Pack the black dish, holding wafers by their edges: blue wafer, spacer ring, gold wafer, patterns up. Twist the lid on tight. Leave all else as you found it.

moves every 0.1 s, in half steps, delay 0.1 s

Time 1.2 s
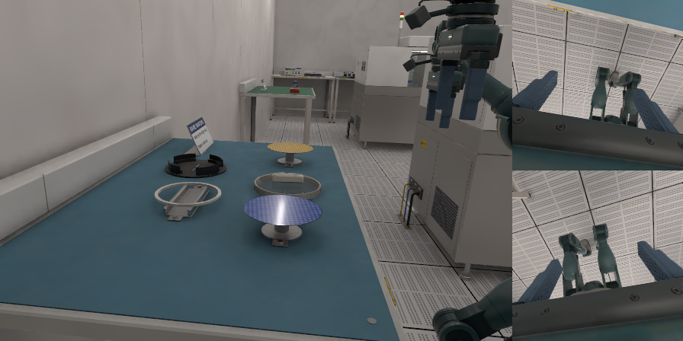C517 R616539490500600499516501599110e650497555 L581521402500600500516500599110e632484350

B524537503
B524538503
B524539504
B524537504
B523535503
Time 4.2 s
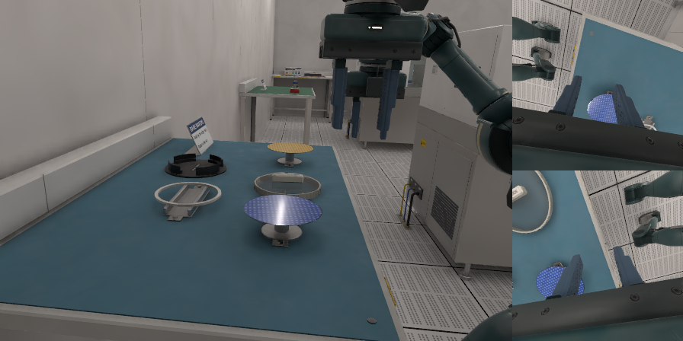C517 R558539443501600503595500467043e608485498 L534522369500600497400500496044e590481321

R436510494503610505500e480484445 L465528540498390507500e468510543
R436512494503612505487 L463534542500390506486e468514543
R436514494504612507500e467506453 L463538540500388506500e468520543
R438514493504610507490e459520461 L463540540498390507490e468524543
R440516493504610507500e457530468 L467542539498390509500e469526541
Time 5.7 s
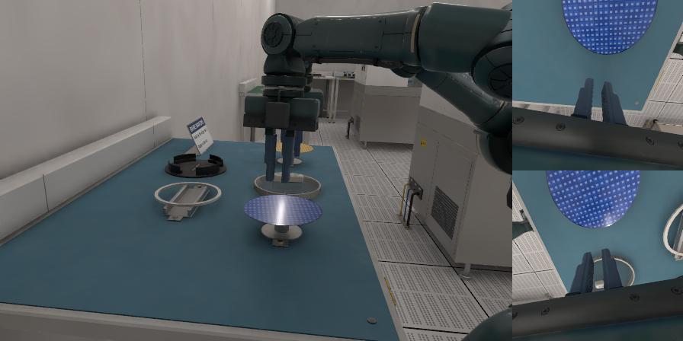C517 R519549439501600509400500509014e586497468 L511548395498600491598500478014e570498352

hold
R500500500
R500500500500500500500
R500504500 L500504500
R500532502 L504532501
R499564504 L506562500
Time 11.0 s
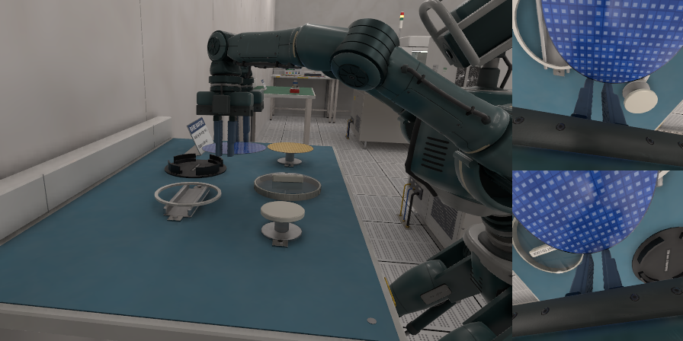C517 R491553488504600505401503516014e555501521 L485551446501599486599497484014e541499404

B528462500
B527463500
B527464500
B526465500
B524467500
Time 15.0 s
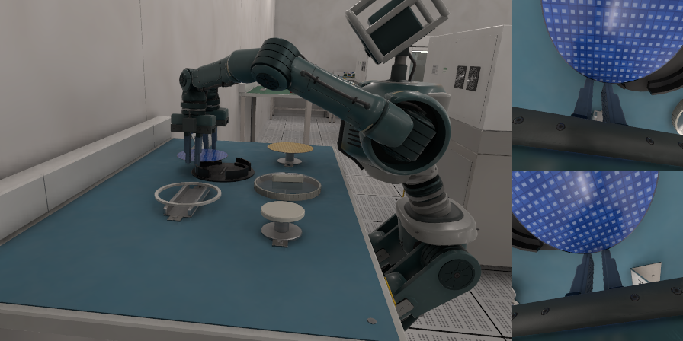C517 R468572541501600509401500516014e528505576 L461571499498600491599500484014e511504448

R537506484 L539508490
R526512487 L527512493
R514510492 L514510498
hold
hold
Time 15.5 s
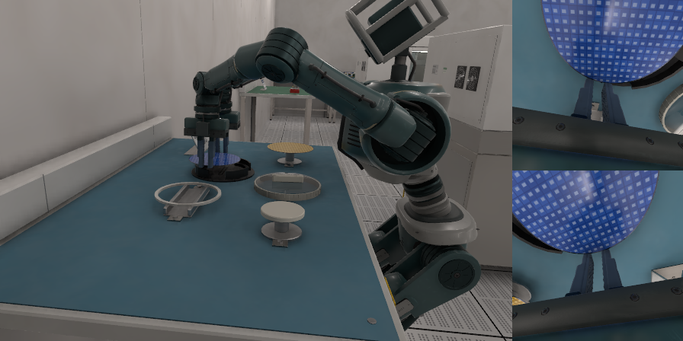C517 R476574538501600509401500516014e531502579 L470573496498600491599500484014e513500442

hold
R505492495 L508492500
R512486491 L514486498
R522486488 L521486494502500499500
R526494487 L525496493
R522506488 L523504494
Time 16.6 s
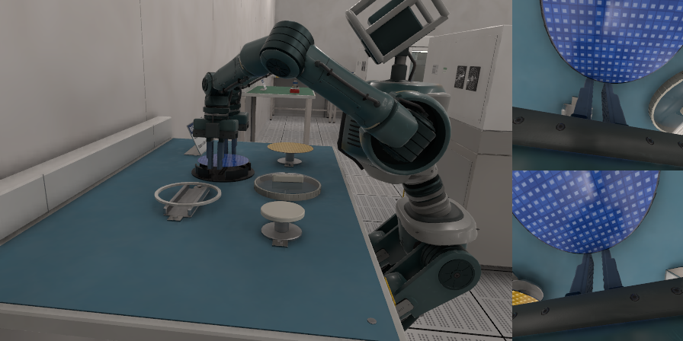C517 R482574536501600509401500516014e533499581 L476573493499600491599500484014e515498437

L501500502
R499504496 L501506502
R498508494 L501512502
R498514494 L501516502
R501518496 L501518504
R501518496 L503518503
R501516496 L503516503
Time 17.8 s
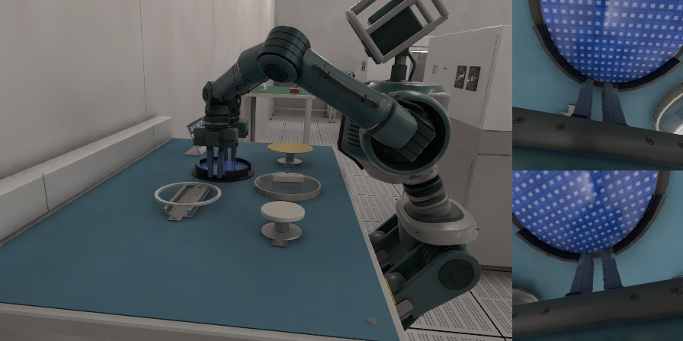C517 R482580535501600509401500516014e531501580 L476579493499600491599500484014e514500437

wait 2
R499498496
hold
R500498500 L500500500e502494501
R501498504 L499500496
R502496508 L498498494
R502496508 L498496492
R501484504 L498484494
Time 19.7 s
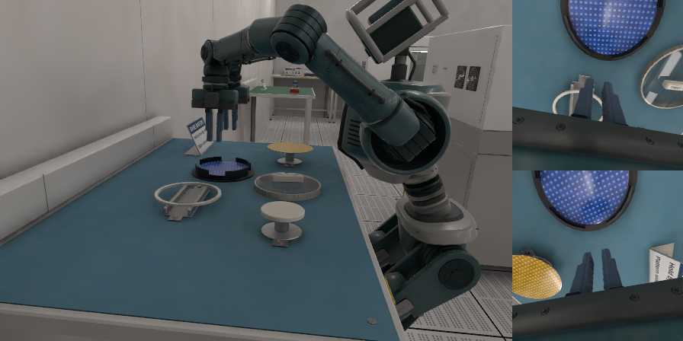C517 R483554537501600508401500516014e538492581 L476554491499600492599500484014e520491436

hold
hold
B500503500
B499507500
B499512500
B499516500
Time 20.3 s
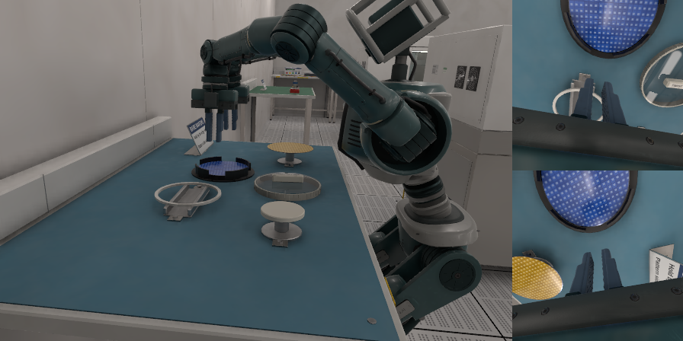C517 R482554535501600508401500516014e538492580 L476554490499600492599500484014e520491434

B499520501
B499524501
B499528500
B498531500
B498533501
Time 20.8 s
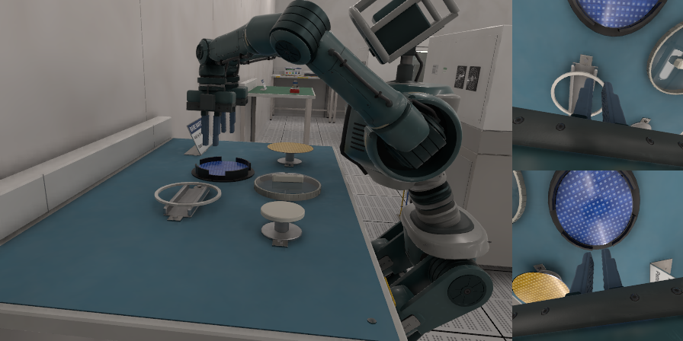C517 R481554522501600508401500516014e537492568 L475554477499600492599500484014e519491423

B498535501
B498537501
B498538500
B498538500
B498537501
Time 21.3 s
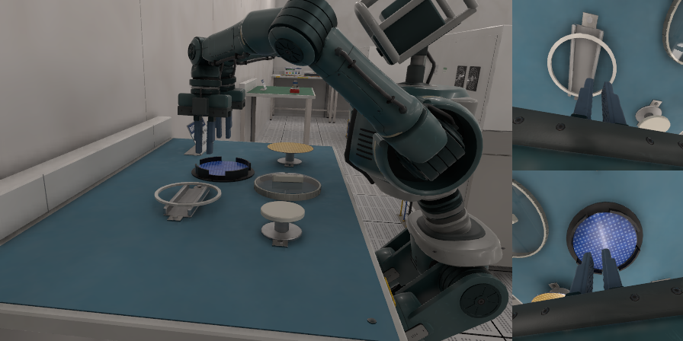C517 R480554503501600508401500515014e535492549 L473554457499600492599500484014e518491404

B497536501
B498535501
B498533500
B498530500
B498526500
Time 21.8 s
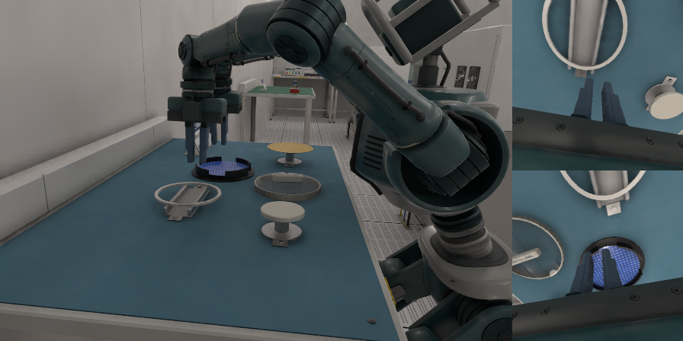C517 R478554483501600509401500515014e534492529 L472554438499600492599500485014e517491384

B499522501
B499518501
B499514500
B500510500
hold
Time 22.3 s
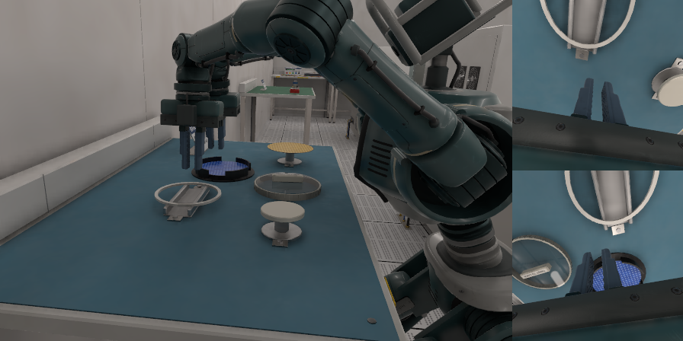C517 R478554473501600509401500515014e533492518 L471554428499600492599500485014e516491373

hold
hold
hold
hold
R479536507 L480536509
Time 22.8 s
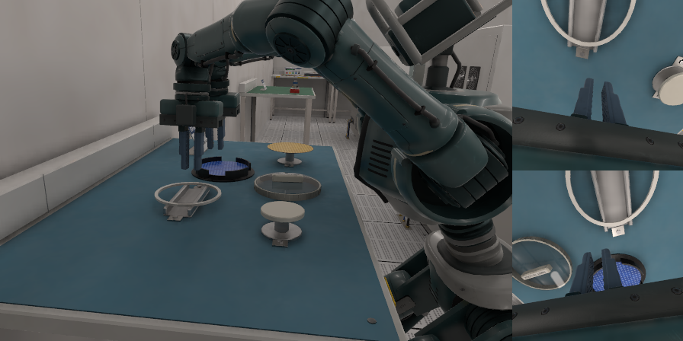C517 R478554473501600508401500515014e533492517 L471554427499600492599500485014e516491372

R460570514 L461568518
R453580516 L455580520
R462566514 L462566514500502500500
R477548508 L477548508
R487536505 L487536505
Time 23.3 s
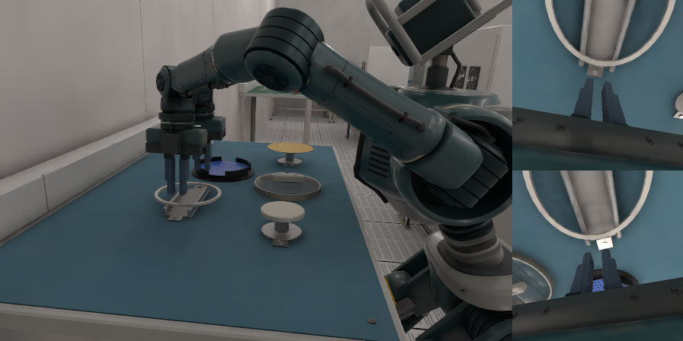C517 R469570476502600509401500515014e526500516 L462569431499600492599499484014e510499378

R494518501 L494518501
hold
R500500500500502500500
hold
L500500500
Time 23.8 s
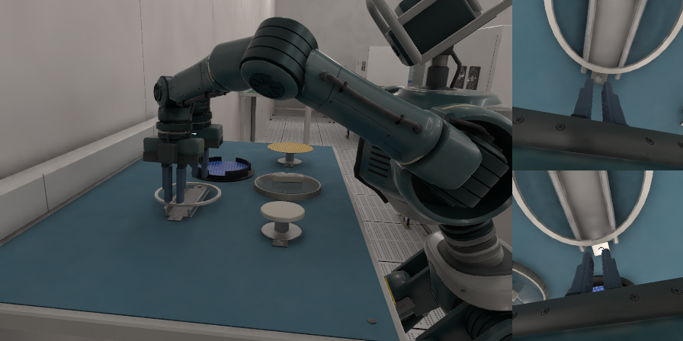C517 R467574476501600509401500516014e525503516 L461573431499600492599500484014e508502379

L500502500
R500510502 L500510500
R500518502 L498520500
R500518498 L497520505
R499512494 L500512508
R500506492 L502504510
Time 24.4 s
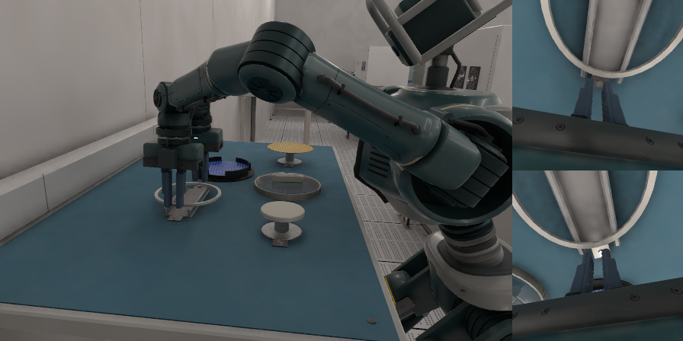C517 R467576476502600509401500516014e524504516 L461576432499600492599500484014e507504379

R500502492 L502502508
R499500494 L500500506
R499496496 L499498504
R499486496 L501486504
R500470494 L500470502500500502500
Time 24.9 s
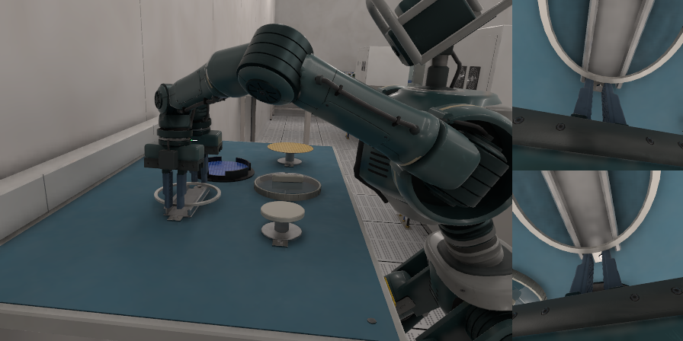C517 R467577475502600509401500516014e524504515 L461576433499600491599500484014e507504381

R498444490496498501500 L500438498499500502500
R497422486494498501500 L499414496496500501500
R497416486492500502500 L499408494494500501500
R497424486493500504500 L497416495495500503500
R497444488 L497438497
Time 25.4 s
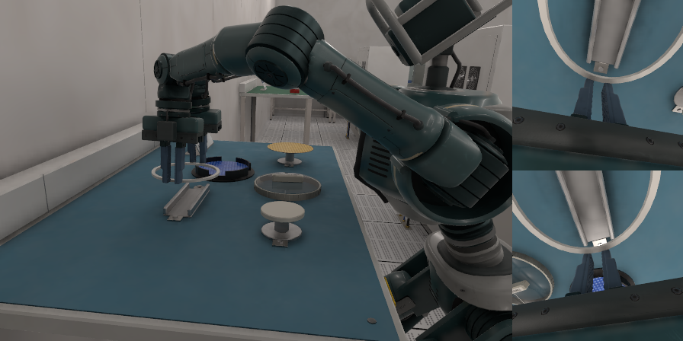C517 R467562474501600506401500516014e526499514 L461560431497599488599501484014e511498381

R498464490496498501500 L500458498498500500500
R500482492 L500480500
hold
hold
hold
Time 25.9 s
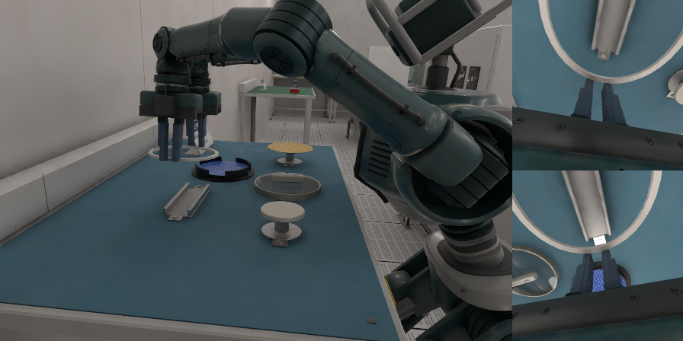C517 R466554472499600504401499515014e528497513 L460551430496599486599501485014e512495383

B500499500
B499496500
B498491500
R500498498 B497486500
B496481500
B495477500
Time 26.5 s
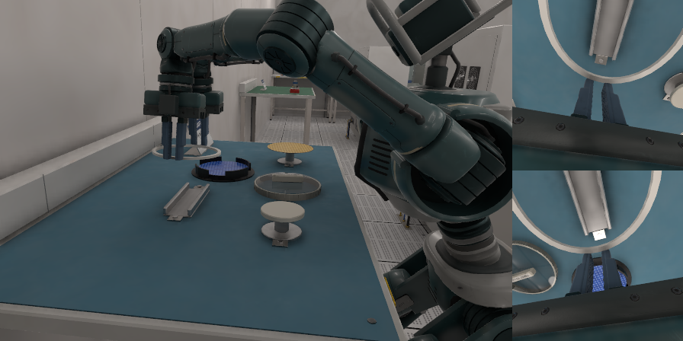C517 R468554477499600504401499515014e529497516 L462551434496599486599501485014e514495386

B494474500
B493471500
B493468500
B492465501
B492464501
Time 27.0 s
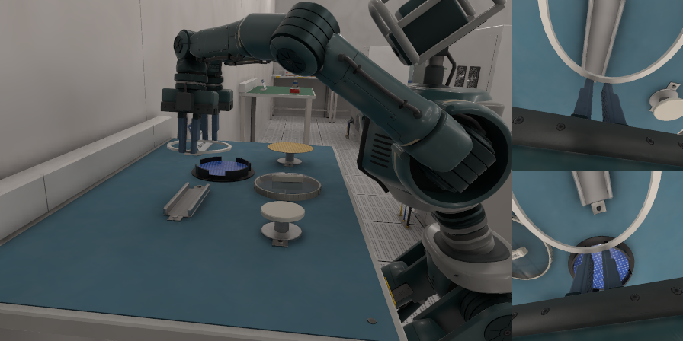C517 R473554491499600504401499515014e534497530 L467551449496599486599501485014e519495400

B492463500
B492463500
B492462500
B491463500
B492464500
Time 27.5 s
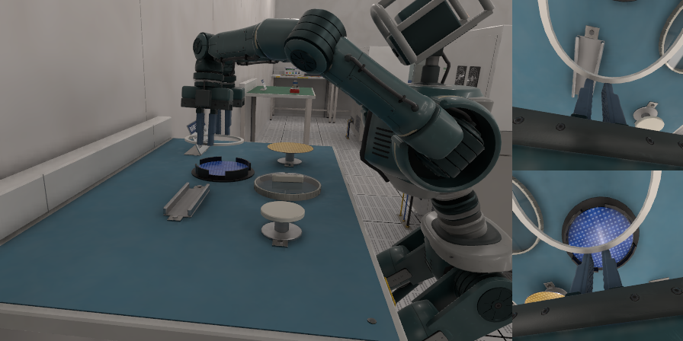C517 R480554511499600504401499515014e541497549 L474551468496599486599501485014e526495419

B492466500
L501500504 B493468501
B494471501
B495475500
B495479500
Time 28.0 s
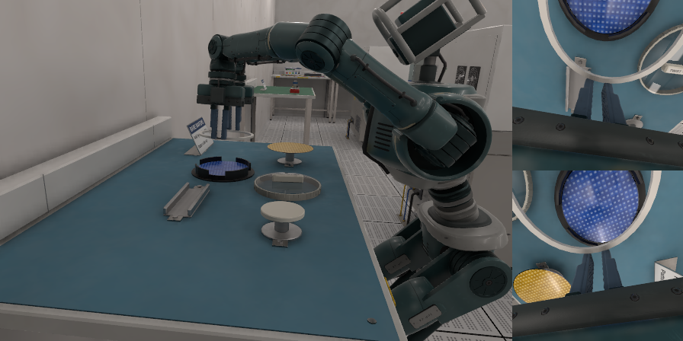C517 R486554527499600504401499515014e547497567 L480551485496599485599501485014e532495436

B496482500
B497487500
B498492500
B499496500
hold
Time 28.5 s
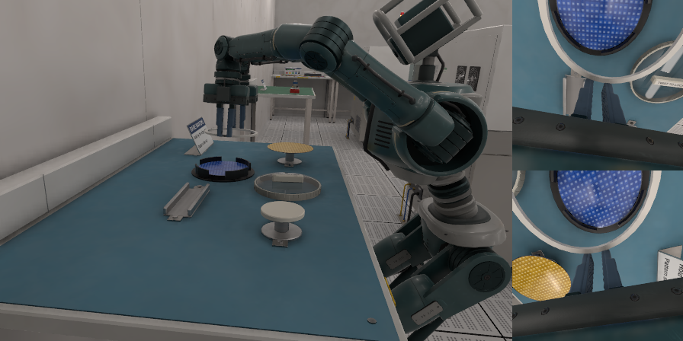C517 R488554535499600504401499515014e550497575 L482551492496599485599501485014e535495445

hold
R501500496
hold
R497502497 L499502504
R483512498501500498500 L485520506506500499500
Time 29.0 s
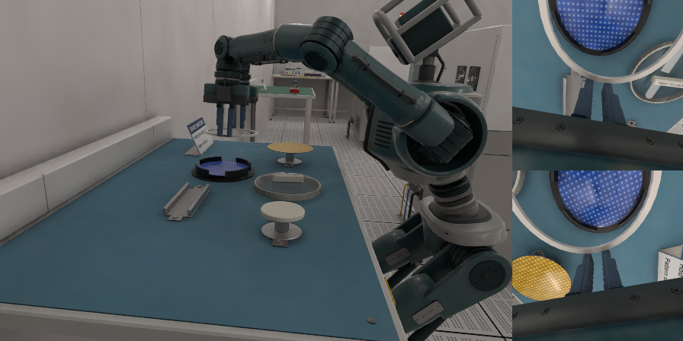C517 R488554535499600504401499515014e550497575 L482551492496599485599501485014e535495445

R471526501505500497500 L471540509510500498500
R473550499506500499500 L471562507509502496500
R481568499504500499500 L481576507508502498500
R491570498 L493574506
R497560497 L499562504502500500500
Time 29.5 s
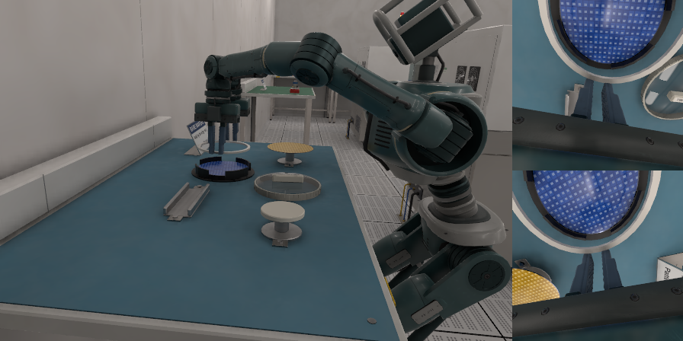C517 R483565536502600509401500516014e545503571 L477565493498600491599500484014e531502445

R501540496 L501542504
R501524496 L501524504
R499510496 L501510504
hold
R501500496
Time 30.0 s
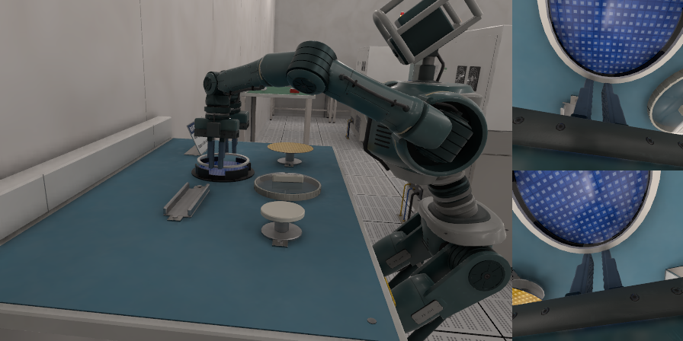C517 R483573536501600509401500516014e543507572 L477573493499600491599500485014e529506445

hold
L501500506
R499502496 L501504506
R499508496 L501508506
R499514496 L501512506
R501516496 L501514506
R501516496 L501516504
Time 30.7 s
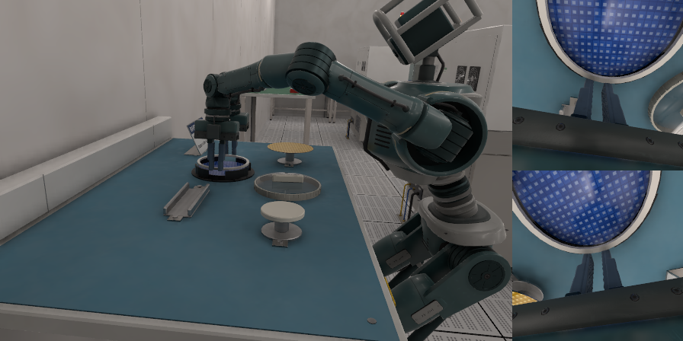C517 R483574536501600509401500516014e543508572 L477574493498600491599500485014e528507445

R501514496 L501514504
R501510496 L501510504
R501506496 L501506506
hold
hold
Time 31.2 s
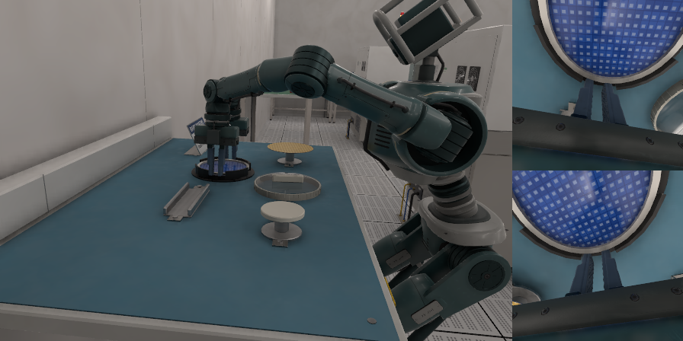C517 R483578536501600509401500516014e543509572 L476578493498600491599500485014e528508445

hold
R500500500 L502500500
R501500504 L500500494
R502498508 L500498492
R500494508 L498496492
R500484506 L499484494
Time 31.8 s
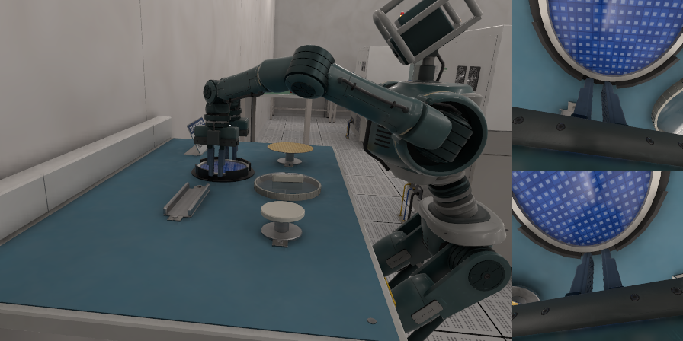C517 R483578537501600508401500516014e543509573 L477578492499600491599500485014e528508444

R500466502 L499468496
R506436500 L504436499
R513414501 L512412499
R531410498 L532410496
R550420496 L550422496
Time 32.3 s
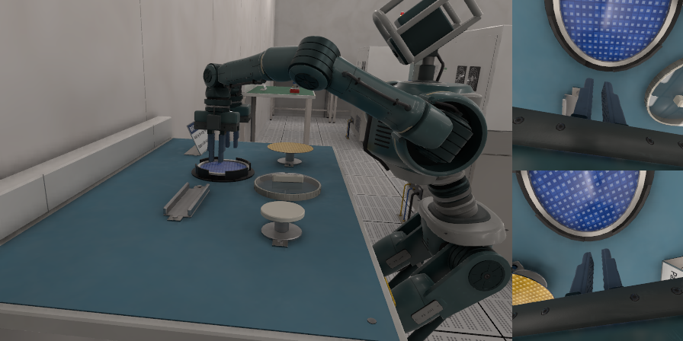C517 R484566537501600508401500515014e546503574 L477565491498600492599500484014e530503442

R571434505502500500500 L571434505
R585448520 L585448520e537448482
R592466547 L592464547e534454506
R595478573e576468588 L594476571
R596488585 L595488583
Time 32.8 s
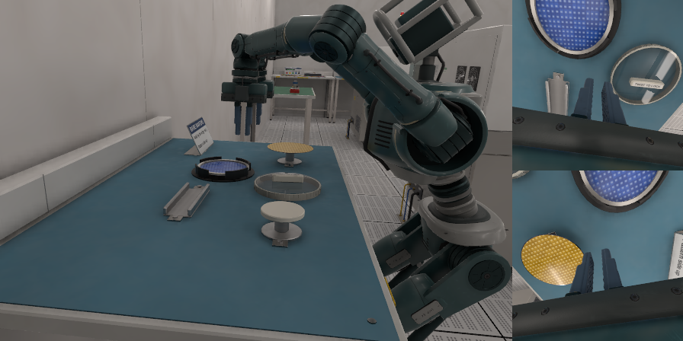C517 R503549541501600509401499515014e559490586 L497549495498600492599501484014e539489438

R596496585 L596496585
R592500586 L591500584
R586502586 L585500584
R564502566 L562500565
R540502546 L538502544502500500500
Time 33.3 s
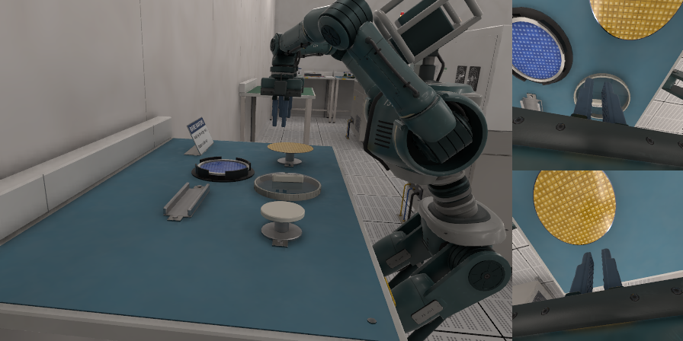C517 R528548563500600508401499515014e581490611 L522547518498600491599500484014e545483452

R518500522 L518502520
L506500507
hold
hold
R502536500 L500536500
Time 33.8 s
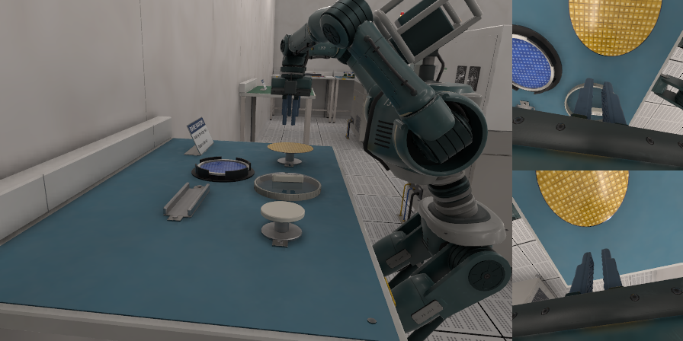C517 R534548569501600508401500515014e587493616 L527547524498600491599500484014e546483457

R501570498 L502570501
R502578500e487516505 L502578501
R502564500 L502564501
R502548500 L504550499
R500536500 L502536500
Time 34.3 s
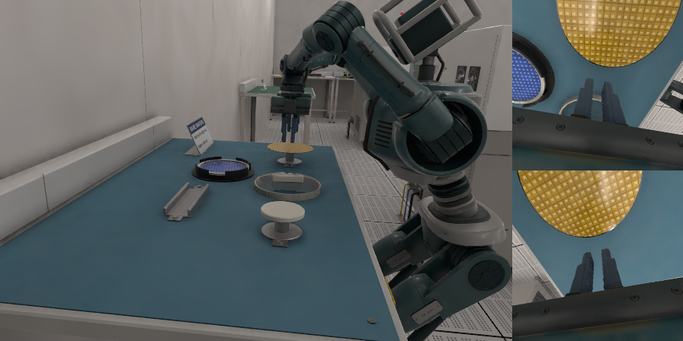C517 R534562569501600509401500515014e584496617 L527562524498600491599500484014e543486458

R500518500 L500518500
hold
hold
R500500500
R500502500 L500500500
R500510498 L499508502
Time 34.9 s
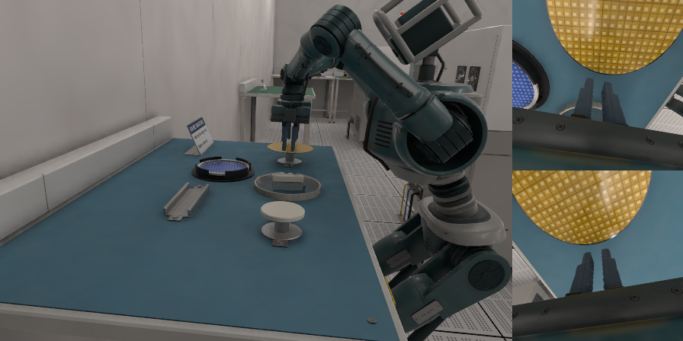C517 R534567569501600508401500515014e583498618 L528567524498600491599500484014e542488459

R500520498 L499518502
R499520496 L499518504
R499512494 L499512504
R499504494 L500506506
R499500494 L502502508
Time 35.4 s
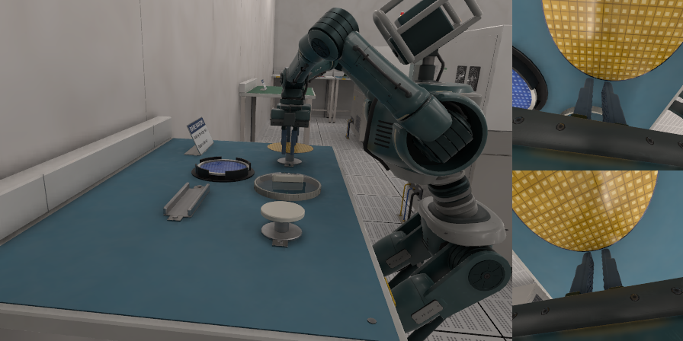C517 R534571568501600509401500515014e582499617 L527570525498600491599500484014e541489461

L501498506
R499496496 L501496506
R499486496 L501486504
R499476496 L501474504
R499464496 L501462504
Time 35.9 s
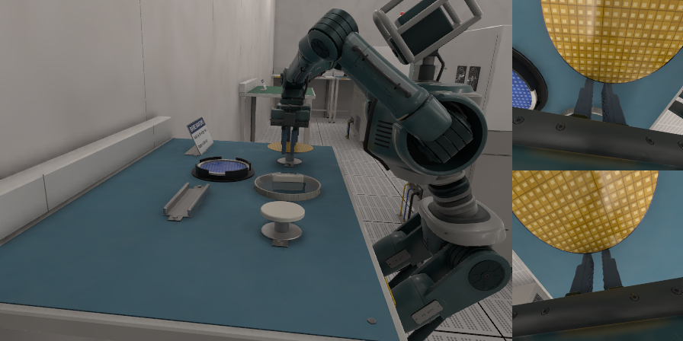C517 R534570568502600509401500515014e581498617 L527569525498600491599500484014e541489461

R499460496 L501460506
R499472496 L501472506
hold
hold
L501498504
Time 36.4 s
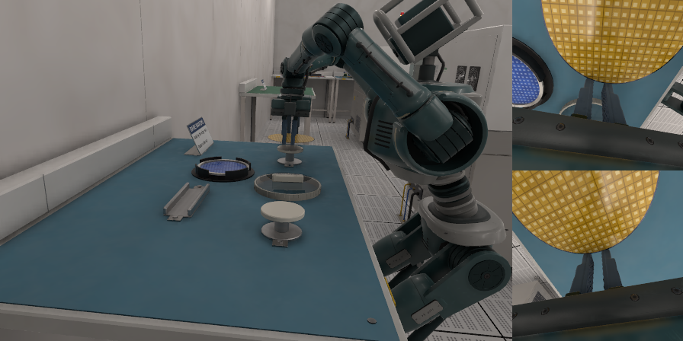C517 R534563568502600509401500515014e583497617 L527562526498600490599500484014e543487460

R498498492 L500498502
R487498483 L489498490
R473498468 L475498475
R451498444 L451500453
R430500427e428478427 L432500435
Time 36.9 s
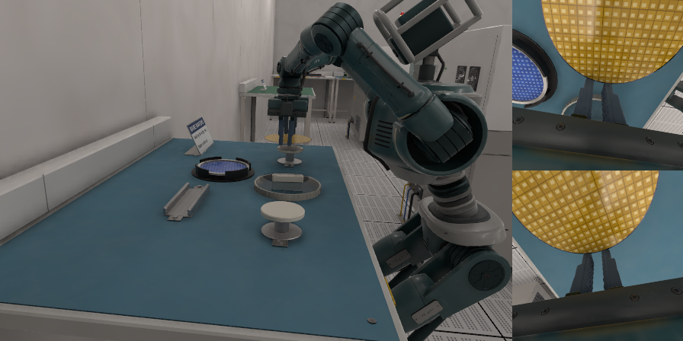C517 R530563563502600509401500515014e580495614 L524562521498600491599500484014e542487458

R413500417 L417500424
R408500414 L410500422
R406504414 L406504421
R407512416 L407512425
R406522429 L408522437
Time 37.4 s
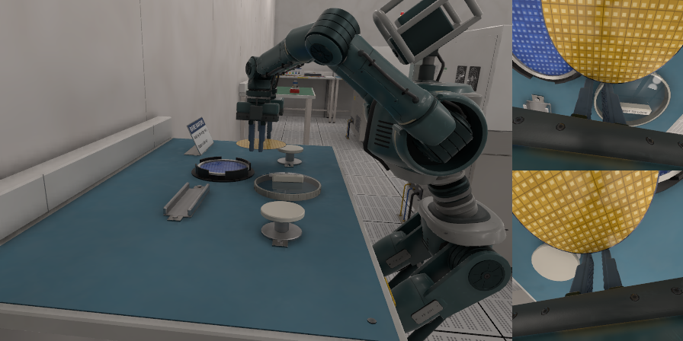C517 R509563545502600509401500516014e559494592 L503563503498600491599500484014e537491443

R408530447 L410532455500500500500
R417536472 L418536477
R428536493 L429536497
R449528503 L450528506
R468518502 L468520506
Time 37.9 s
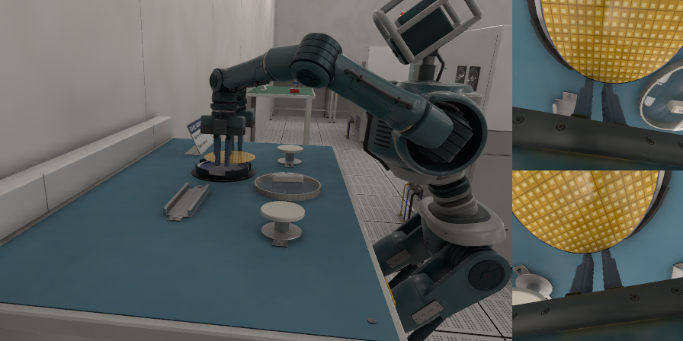C517 R486572535502600509401501516014e545505574 L480571493499600491599500485014e530502442

R483508498 L484510504
hold
hold
R501500498
hold
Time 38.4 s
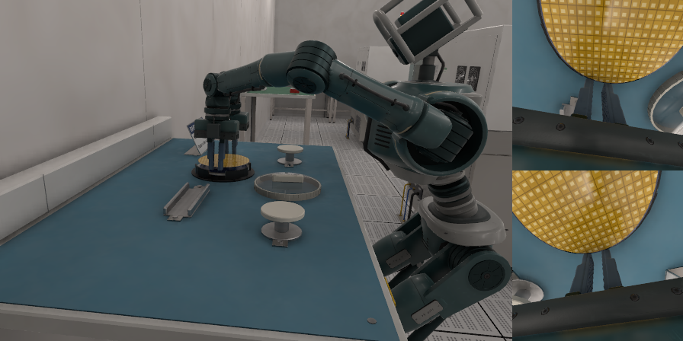C517 R483574536501600509401500516014e543508572 L477573493499600491599500485014e529506445

R500500498
R497504497 L500504502
R497508497 L499508502
R499510496 L499510504
R499510496 L499508504
R499508496 L501508504
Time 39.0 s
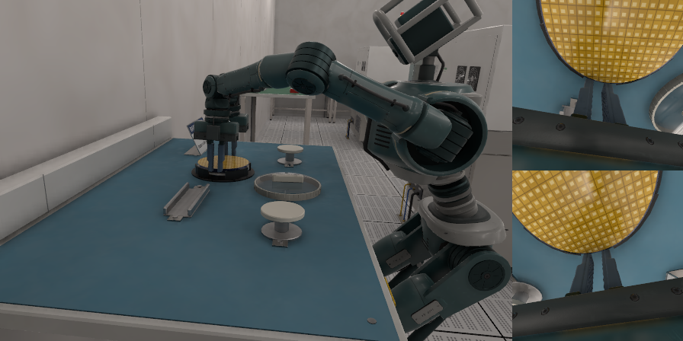C517 R482576536501600509401500516014e543509572 L476575493499600491599500485014e528506445

R499506496 L501508504
R501506496 L501506504
L501504504
R499502496
hold
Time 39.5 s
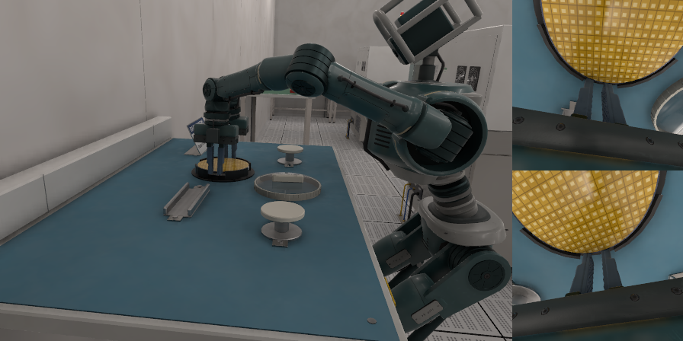C517 R482577536501600509401500516014e542509572 L476577493498600491599500485014e528507445

hold
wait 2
R501500498
R502500501 L502498500
R501498504 L501498496
R502498508 L498498492
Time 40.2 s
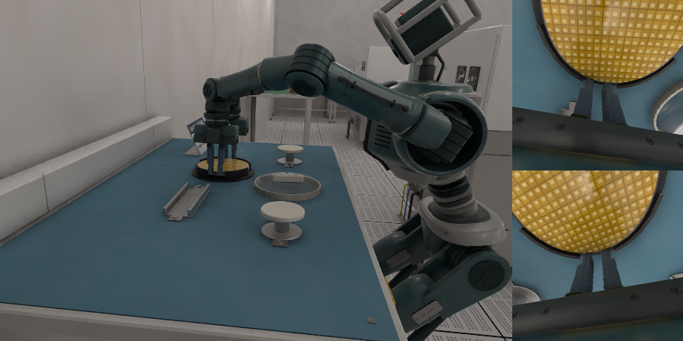C517 R482578536501600509401500515014e542509572 L476577493498600491599500485014e528507445

R500496508 L498496492
R500484506 L499484494
R500470502 L501468498
R500454500 L503450497
R500444500 L512440497500502500530
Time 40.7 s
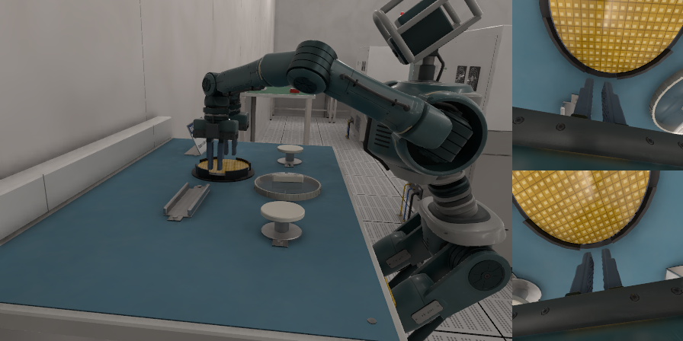C517 R483573537501600509401500516014e543508573 L476572492499600492599500484014e529506444

R506448500 L537444493500508500500
R513458501 L565454488501520498500
R523474502496508501500 L588470482503550495500e533458436
R530484505491518504500 L600482479504582491500
R535492508485530508500 L606492479504598491500
